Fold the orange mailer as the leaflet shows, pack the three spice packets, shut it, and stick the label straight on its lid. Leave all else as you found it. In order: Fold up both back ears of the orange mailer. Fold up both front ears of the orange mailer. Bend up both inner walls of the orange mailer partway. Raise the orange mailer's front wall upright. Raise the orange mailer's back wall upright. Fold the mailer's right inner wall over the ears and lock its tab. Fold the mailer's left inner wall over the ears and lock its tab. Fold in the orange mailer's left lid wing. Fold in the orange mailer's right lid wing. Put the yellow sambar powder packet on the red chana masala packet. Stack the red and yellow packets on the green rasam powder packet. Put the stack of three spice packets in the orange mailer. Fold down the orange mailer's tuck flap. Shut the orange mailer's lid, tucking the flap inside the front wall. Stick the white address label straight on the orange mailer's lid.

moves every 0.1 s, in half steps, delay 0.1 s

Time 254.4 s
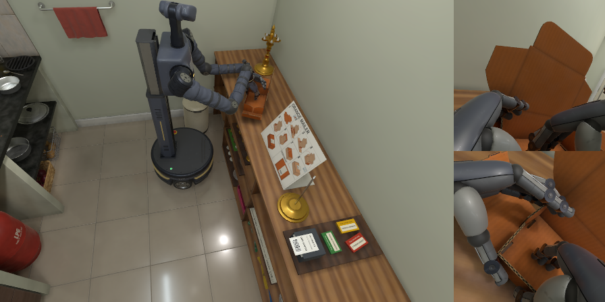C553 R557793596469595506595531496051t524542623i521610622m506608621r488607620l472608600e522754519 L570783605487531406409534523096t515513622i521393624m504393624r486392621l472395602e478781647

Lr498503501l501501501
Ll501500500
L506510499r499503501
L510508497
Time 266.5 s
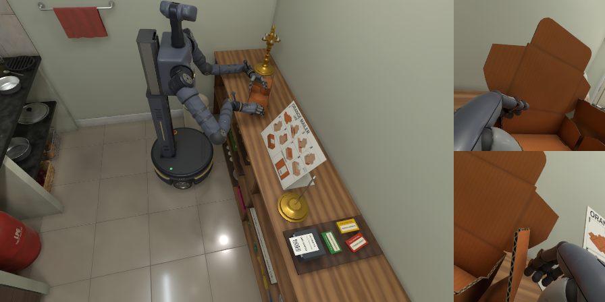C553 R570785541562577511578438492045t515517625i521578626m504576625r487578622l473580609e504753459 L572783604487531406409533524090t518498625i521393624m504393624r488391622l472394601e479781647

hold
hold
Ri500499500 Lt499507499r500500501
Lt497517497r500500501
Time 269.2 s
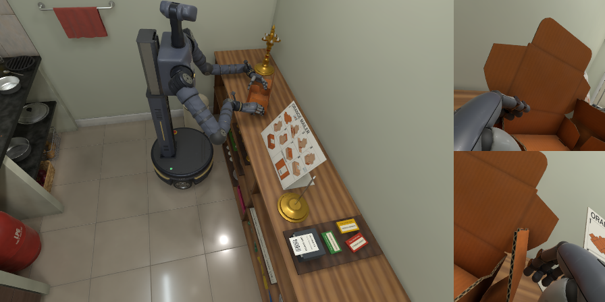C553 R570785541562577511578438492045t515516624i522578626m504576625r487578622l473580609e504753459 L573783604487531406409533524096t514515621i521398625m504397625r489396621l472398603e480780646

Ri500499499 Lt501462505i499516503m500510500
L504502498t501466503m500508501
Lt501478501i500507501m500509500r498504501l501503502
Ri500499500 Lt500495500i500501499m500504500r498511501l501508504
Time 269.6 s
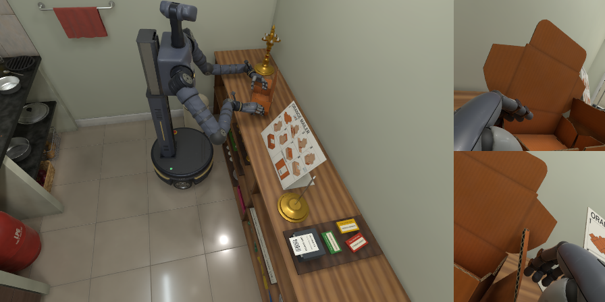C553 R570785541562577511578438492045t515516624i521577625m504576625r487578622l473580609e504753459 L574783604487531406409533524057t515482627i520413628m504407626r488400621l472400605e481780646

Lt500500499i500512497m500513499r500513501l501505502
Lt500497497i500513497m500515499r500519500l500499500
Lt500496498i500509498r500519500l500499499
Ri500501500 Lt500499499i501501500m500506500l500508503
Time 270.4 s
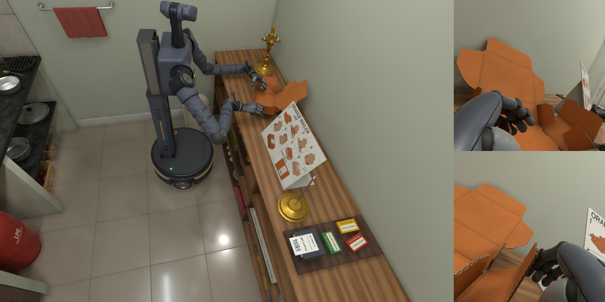C553 R570785541562577511578438492045t515516624i521577625m504576625r487578622l473580609e504753459 L574783604487531406408532524045t515485624i521424625m504426625r487423622l472409608e481780646

Lt501500500m500499500l500504501
Lr500501500
Lt500500499
Li500499500
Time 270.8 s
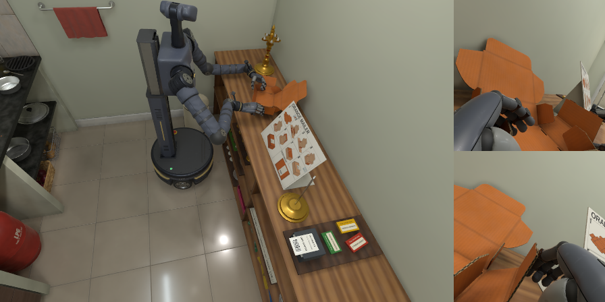C553 R570785541562577511578438492045t515516624i521577625m504576625r487578622l473580609e504753459 L574783604487531406408532524047t515486624i521423625m504425625r487423622l472410608e481780646

Lt500499500l500503501
R500500500
Rt500498500i500502500m500503500r500502500l500502500 Lt500499500
Lt500505501i500493501m500493501r500493501l500497499
Ri500502500 Lt500516501i500483502m500480502r500484501l500492497
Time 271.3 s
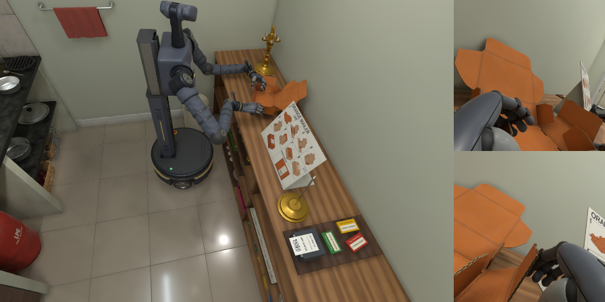C553 R570785541562577511578438492048t515515624i521578625m504579625r487579622l473581609e504753459 L574783604487531406408532524050t515488624i521421626m504423625r487423622l473411609e481780646

Lt500520500i500476500m500473501r500473500l499486494
Lt500519498m500478499
Li500489497m500488498r500487498l500492496
Lr500495499l500498499
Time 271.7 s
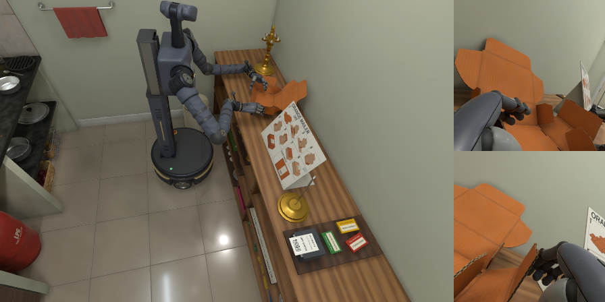C553 R570785541562577511578438492049t515515624i521579625m504579625r487580622l473581609e504753459 L574783604487531406408532523096t515509624i521398626m504397626r487397622l472398603e481780646

R500500500 Lt500501500l500499500
hold
hold
R497496499
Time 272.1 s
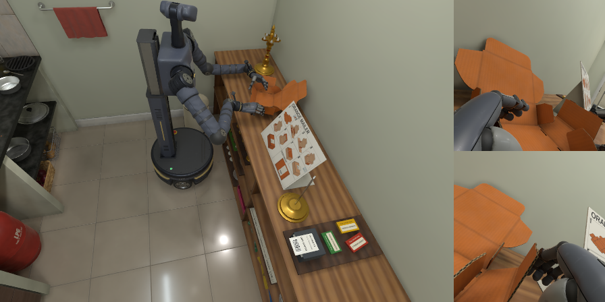C553 R570785541562577511578438492049t515515624i521579625m504579625r487580622l473581609e504753459 L574783604487531406408532523096t515512623i521395624m504395625r487394622l472397603e481780646

R485482496 L500496500
R471462496 L500492500
R463438502e508482494 L499488503
R464420517498500501500e523480507 L500484504
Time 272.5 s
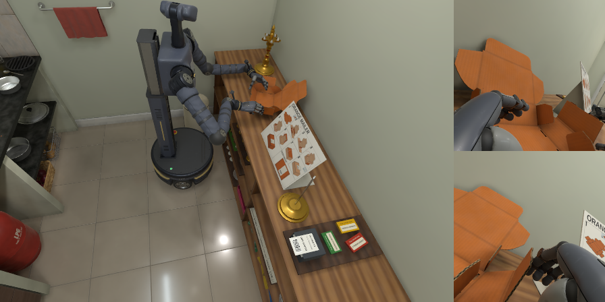C553 R566780541562578511578438492049t515515624i521579625m504579625r487580622l473581609e504751457 L574782604487531406408532523096t515511623i521395624m504395625r487394622l472398603e481780647

R474422539498500510500e542488536 L502472508
R487438555499502521500e556494562 L502460513
R499464558499504529500e557496572 L501452521
R505486556497504535500e549496574 L500450531
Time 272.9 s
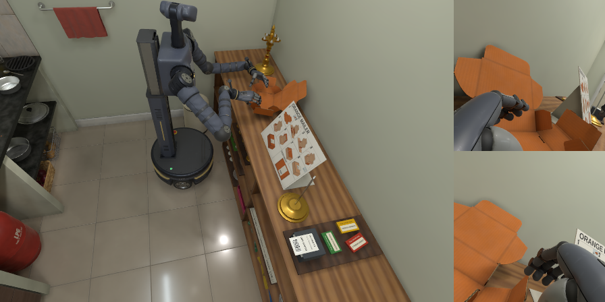C553 R561765551552585510586449491049t515515624i521579625m504579625r487580622l473581609e514749468 L574774607487531406408532523096t515511623i521395624m504395625r487394622l472398603e481779650

R505498553498504537500e540498574 L498456541
R505500551498504537500e535496572 L497466548
R506502550498504537500e532494571 L495472554
R507502552498504537500 L496474555
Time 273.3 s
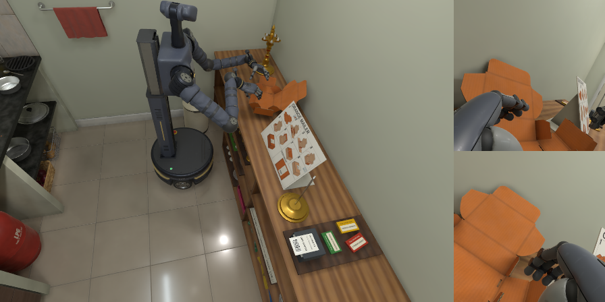C553 R562765561530595507595471489049t515515624i521579625m504579625r487580622l473581609e522748484 L574767615487531406408532523096t515511623i521395624m504395625r487394622l472398603e482775655

R507502552498506537500 L496476551
R506502550499506536500 L497480544e501482526
R506502550499504536500e521476563 L498488523e500488518
R507504552498504537500e525460561 L499496507
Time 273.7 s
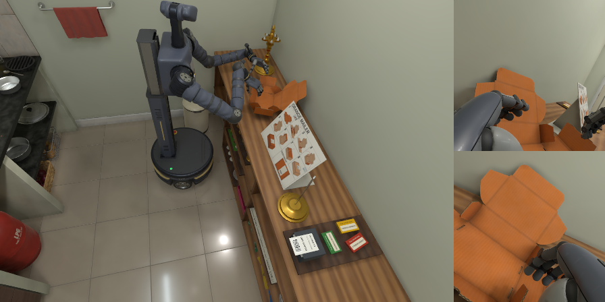C553 R562766572502600505599498486049t515515624i521579625m504579625r487580622l473581609e527746499 L573762625487531406408532523096t515511623i521395624m504395625r487394622l472398603e482772661

R509510560498504537500e524454564
R511518570500504533500e520450566
R514530580501502526500e517448567
R517540581502502517500e509456569
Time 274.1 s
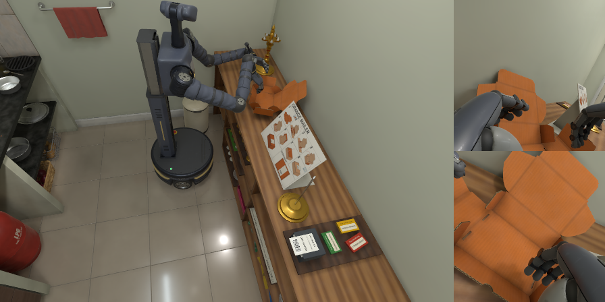C553 R563770588475597504595526483049t515515624i521579625m504579625r487580622l473581609e532735514 L573762626487531406408532523096t515511623i521395624m504395625r487394622l472398603e482772661

R515540568503500510500e503468561
R512530552503500505500e500472547
R509516527e500482522 L499500498
R503506507
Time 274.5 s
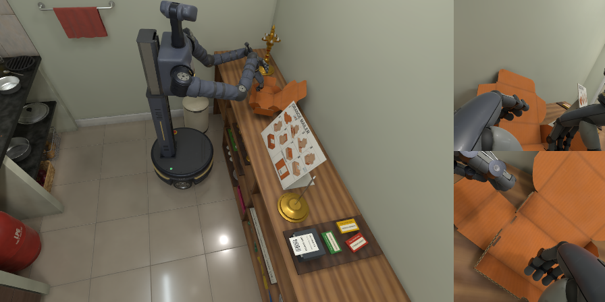C553 R566776600469595505593531483049t515515624i521579625m504579625r487580622l473581609e532729524 L573762626487531406408532523096t515511623i521395624m504395625r487394622l472398603e482772661

hold
R499500498
hold
hold
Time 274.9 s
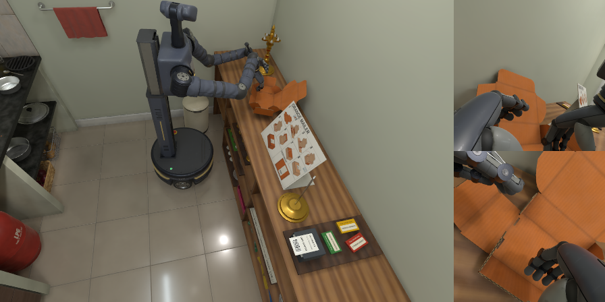C553 R566776600469595506594531483049t515515624i521579625m504579625r487580622l473581609e532729524 L573762626487531406408532523096t515511623i521395624m504395625r487394622l472398603e482772661

hold
R499498498
hold
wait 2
R500526500499500503500e501496502
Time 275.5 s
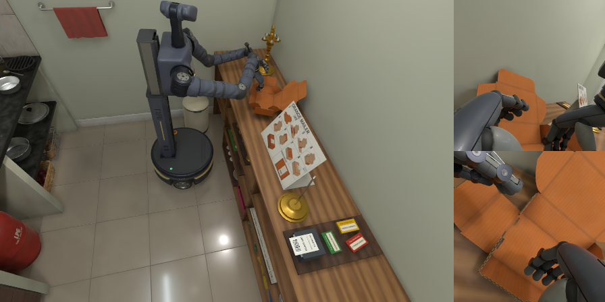C553 R566776600469595506594531483049t515515624i521579625m504579625r487580622l473581609e532729524 L573762625487531406408532523096t515511623i521395624m504395625r487394622l472398603e482772661

R503552501500502504500e502492504
R503562501503502505500e501496502
R502558499
R499546498
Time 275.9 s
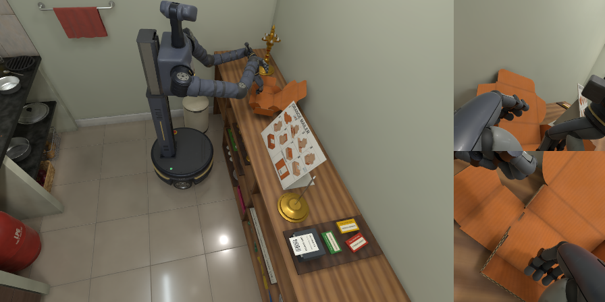C553 R566786600467594506592534483049t515515624i521579625m504579625r487580622l473581609e532729524 L573762626487531406408532523096t515511623i521395624m504395625r487394622l472398603e482772661

R498534501500500500500
R500518500
hold
hold
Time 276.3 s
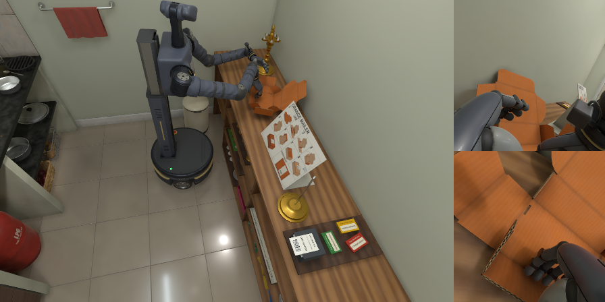C553 R566793600466594506592534483049t515515624i521579625m504579625r487580622l473581609e531732525 L573762626487531406408532523096t515511623i521395624m504395625r487394622l472398603e482772661

hold
Rt500505500i500495500m500496500r500495500l500496500
hold
Rt500505500i500495500m500496500r500495500l500496500
Rt500504500i500495500m500496500r500495500l500496500
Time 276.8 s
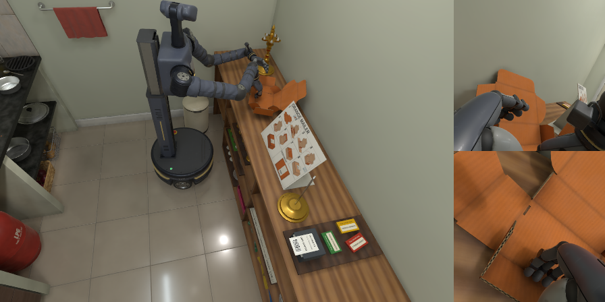C553 R566793600467594507592534483042t515518624i521575625m504576625r487576622l473578609e531732525 L573762626487531406408532523096t515511623i521395624m504395625r487394622l472398603e482772660

Rt500503500i500495500m500496500r500494500l500496500
Rt500503500i500495500m500496500r500495500l500496500
Rt500499500i500495500m500496500r500494500l500496500
Ri500494500m500496500r500494500l500495500
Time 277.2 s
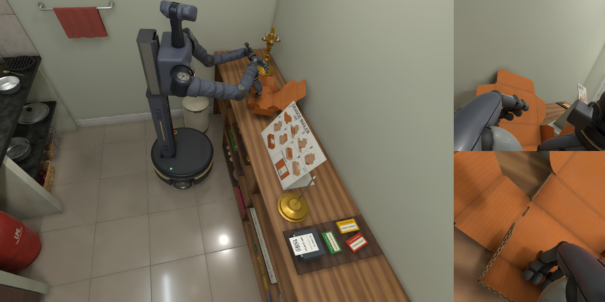C553 R566793600467594507592534483036t515521624i521570626m504573625r487569622l473573609e531732525 L573762625487531406408532523096t515511623i521395624m504395625r487394622l472398603e482772660

Ri500494500m500495500r500494500
Rt500501500i500499499m500501500r500498500l500495500
Rt501513498i500495498m500499499
Rt502524495i499490497m500497499
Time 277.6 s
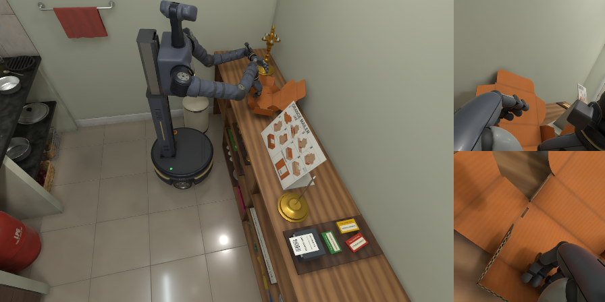C553 R566793600467594507592534483035t515518624i521567625m504570625r487564622l472568609e531732525 L573762625487531406408532523096t515511623i521395624m504395625r487394622l472398603e482772660

Rt502529492i499486496m500493498r501497499
Rt502522493i499484495r501493498
Rt501518495i499482495m500492498r501492497l500497500
Rt501511497l500496500
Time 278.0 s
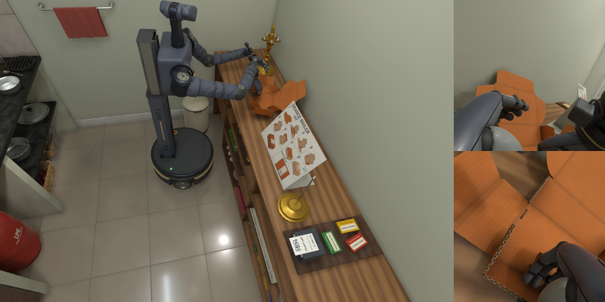C553 R566792600467594507593533483009t517539619i521561624m504565623r488561621l472566609e531731525 L573762625487531406408532523096t515511623i521395624m504395625r487394622l472398603e482772660

Rt500508498i500488496m500496499r500496499l500495500
Rt500510498i500487496m500497500l500496500
Rt501511497i500487496m500497500l500496500
Ri499487495m500497500r500497500l500497500
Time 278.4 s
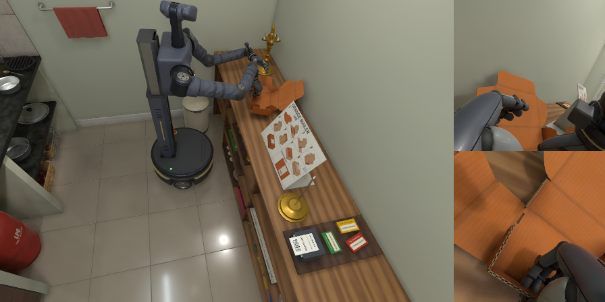C553 R566792600467594507593533482003t516540621i521557624m504559622r488557620l472561609e531731525 L573762625487531406408532523096t515511623i521395624m504395625r487394622l472398603e482772660

Rt501513496i499486495m500496500l500497500
Rt501514495i499485494r500497499l500497500
Rm500496499r500496499 L499500498501498502500
R496504500499498503500t501515494i500484494m500496498l500498500 L501502497501494506500
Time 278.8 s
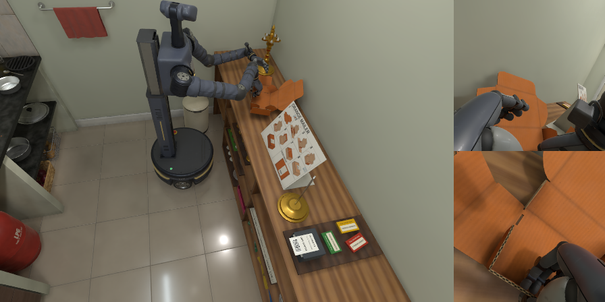C553 R566792600467594507593533483001t515539621i519555624m504557623r488555620l472557609e531731525 L573762625487531406408532523096t515511623i521395624m504395625r487394622l472398603e482772661

R492504502m500496498 L502504495501490511500
R487502502500496504500m500496499l500498500 L502504495502488513500
R483502502500494504500 L502502495500488513500
R481502502500492504500t502517494i501484493m500496499r500497499 L502502495500488513500
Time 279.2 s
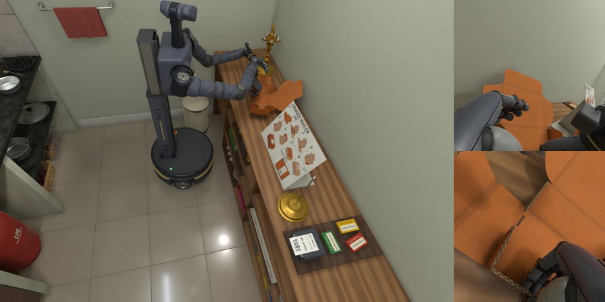C553 R565792600466594506593534485001t515539622i519554624m504555623r488554620l472555609e531732524 L573763624491531405405525517096t515511623i521395624m504395625r487394622l472398603e478773661

R478502504501490506500 L501504493502490513500
R475502503501488506500 L501504493502490513500
R473502504501486506500t500519492i494486494m500497499r500499500l500498500 L502504495502488513500
R471502505501486506500 L502504495502488513500
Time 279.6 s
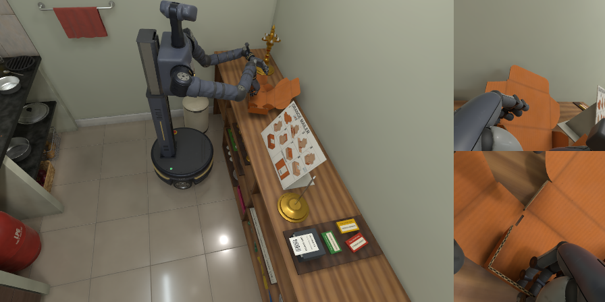C553 R560792601463593503593537492000t517538623i527551624m504553622r488552619l472554609e531732523 L574763623496530405402515509096t515511623i521395624m504395625r487394622l472398603e475774663

R471502505501486506500 L502504495500490513500
R470502503499486507500i499484493m501496498 L502502495500490513500
R472502502499488507500 L501502493502490513500
R473502504499488507500t505520492i502482492r500501501e501496497 L501504493502490513500
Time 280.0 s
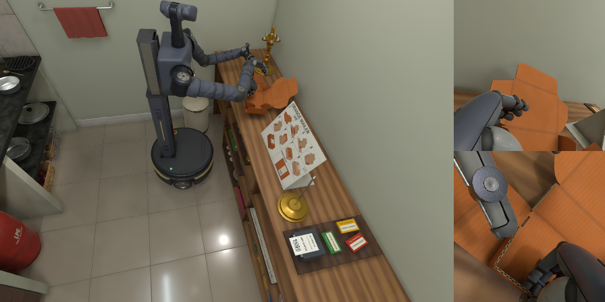C553 R554792602460592499592540501000t513538622i517553624m504554623r488552619l472552609e531733523 L574764622501531405400505501096t515511623i521395624m504395625r487394622l472398603e473774664

R475504503499488507500 L502504495502488513500
R479502503499488507500 L502504495502488513500
R481504502499490507500 L502504495502490513500
R483504502499492507500t501520492i499484492r500499500 L502504495500490513500
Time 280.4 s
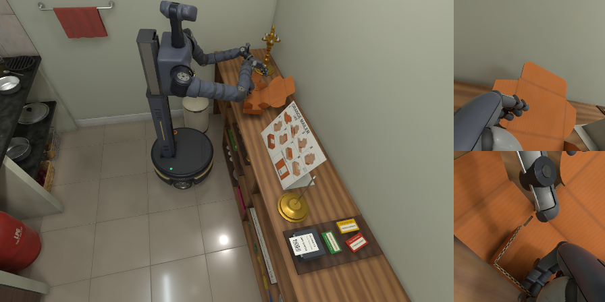C553 R549792602458591496590542508000t516538623i521553625m505553622r488553620l472552609e531733522 L575765621506532406400496492096t515511623i521395624m504395625r487394622l472398603e471774666

R487504502499494507500i499485493 L504504494500488513500
R490506503i498486494 L501502493502488513500
R494506501500496504500 L502502495503492510500
R496506500
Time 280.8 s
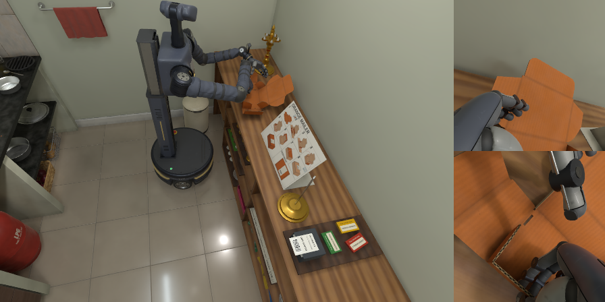C553 R547792602457590494589543511000t517538623i523554625m505553622r488552620l472552609e531733523 L575766619511534407402486484096t515511623i521395624m504395625r487394622l472398603e470773667

Rt499520492i497483492r500499500
hold
hold
R499504498 L503504496
R500502496 L506506495
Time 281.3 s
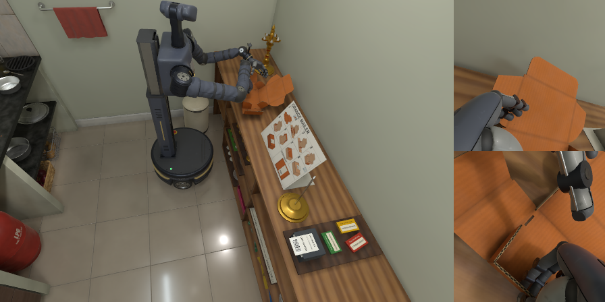C553 R547792603457590494589543512000t517538623i522553625m505553622r488551620l472552609e531733522 L576766619511534407402485484096t515511623i521395624m504395625r487394622l472398603e471773667

R503502492 L505508493501500502500
R506502490 L505508493
R509502487 L507508492501502502500
R511502486 L507508492
